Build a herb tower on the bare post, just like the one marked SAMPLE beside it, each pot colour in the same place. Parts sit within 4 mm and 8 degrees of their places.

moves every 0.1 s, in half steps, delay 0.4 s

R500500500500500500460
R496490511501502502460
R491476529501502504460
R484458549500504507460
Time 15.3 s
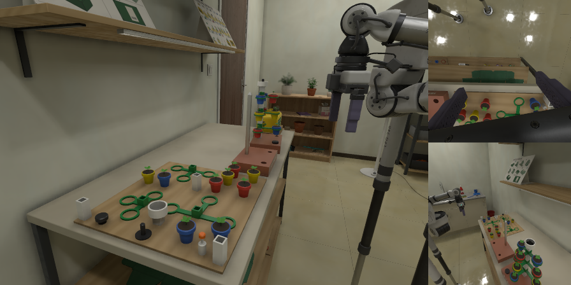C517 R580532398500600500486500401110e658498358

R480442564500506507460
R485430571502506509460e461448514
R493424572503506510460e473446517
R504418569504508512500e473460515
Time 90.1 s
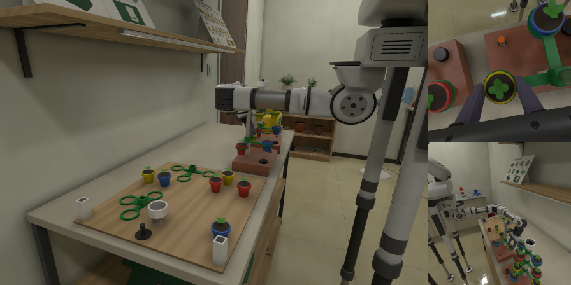C517 R550577537538591485463500407049e513522456

hold
hold
hold
hold
R494486502
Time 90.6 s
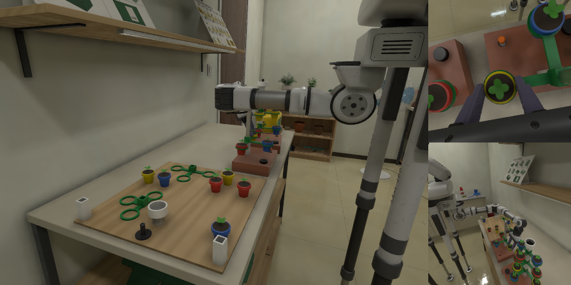C517 R550576537538591485463500407049e513522456

R485464506500498500500
R468440501
R451428484
R435430463e485458459
R427442442500502500500
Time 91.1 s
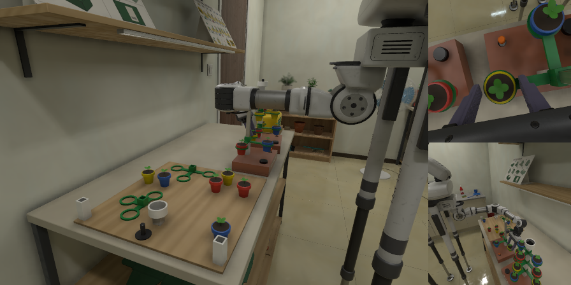C517 R550576537538591485463500407060e513522456

R425456426
R427466417500504500500
R429470413e482470419
R433474410e489454414
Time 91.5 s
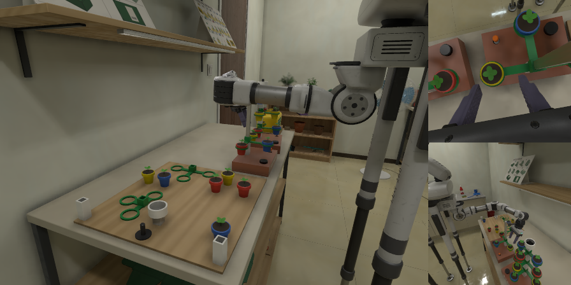C517 R541563534538591486464500407060e511515452

R434478407498500501500e493458413
R437482405498498501500e499456411
R440486402499496498500e502466412
R445486402499494498500e505478412
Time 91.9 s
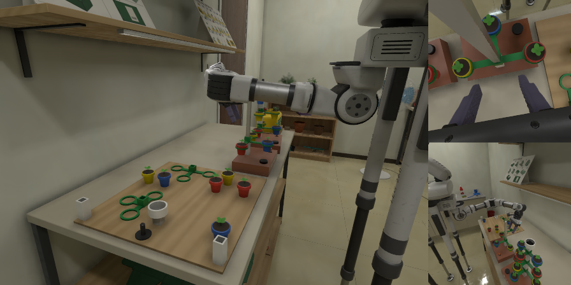C517 R526555518538592486462501407060e507510437

R450488398499492498500e508490410
R453490396498488497500
R457492395498486497500
R462496394498484497500e525482409
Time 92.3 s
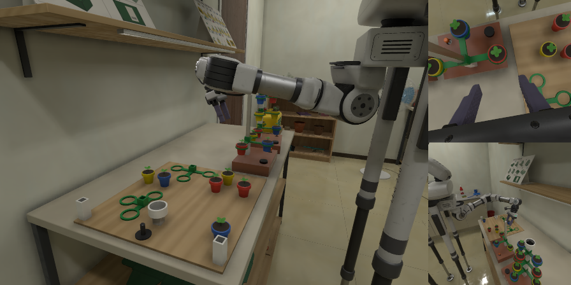C517 R513551499538592486464500407060e506501418

R468498392499480496500e533468411
R471500390498478494500e538476410
R476504391498476494500e537496413
R481508390498474494500e540506413
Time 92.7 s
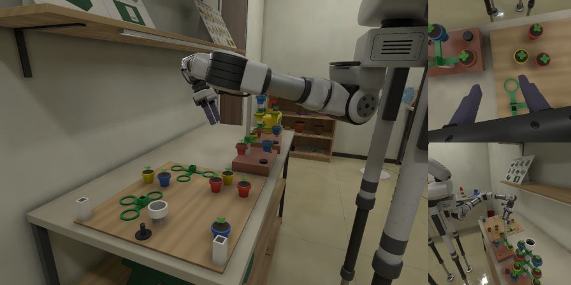C517 R503549478540591488471500404060e509500400

R486510391498470491500e544508415
R490512388498468491500e548510417
R494518390500468493500e554514418
R498522392500466493500e557514423
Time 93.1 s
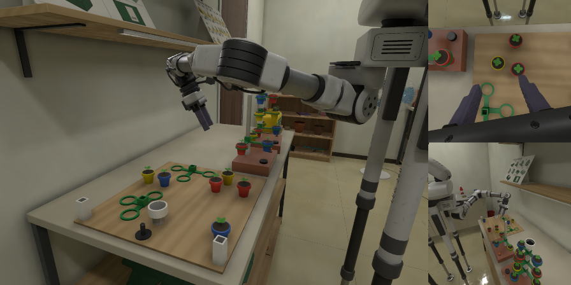C517 R497549456545589494486500401060e516496381

R503526393501464492500e561514428
R506528394501464492500
R510532396503462490500
R511534400503462490500
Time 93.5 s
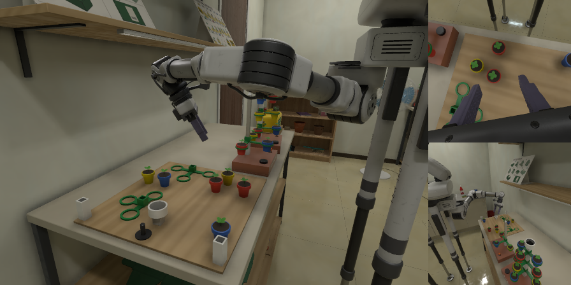C517 R495552434550587504508500400060e526498364

R513538403503462490500
R517540405504462492500e570520451
R518544407504462492500
R521544410504462492500
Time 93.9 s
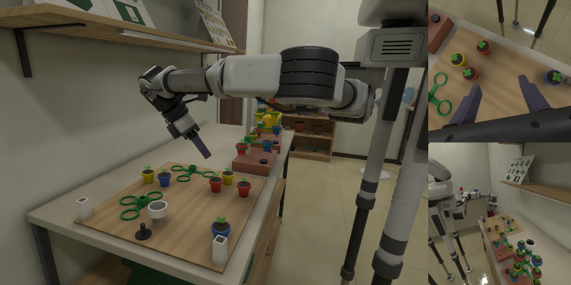C517 R496557412552583518533500406060e539502349

R521546415504462492500
R521548417505462494500
R521550420506462495500
R521550425506462495500
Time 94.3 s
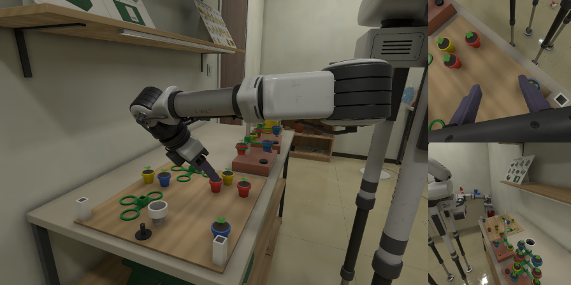C517 R499565393550579535557500418060e553507339

R520544436506466495500
R516536451505472496500
R510524470503482498500
R505512486
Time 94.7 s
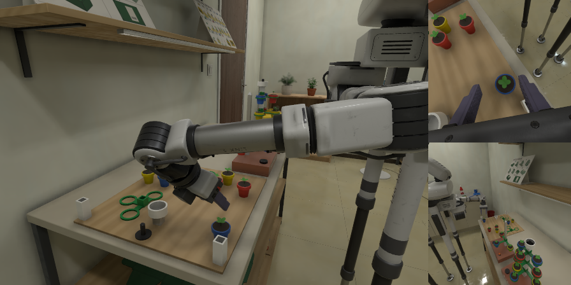C517 R503575376542575551577500437060e566514332

hold
hold
R498522501500500500480
R498544501e494518502
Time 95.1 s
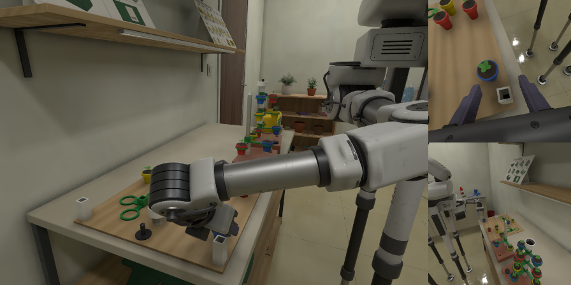C517 R506582365532572561589500454060e575520330

R500556503e490522503
R500552500
R501534502
hold
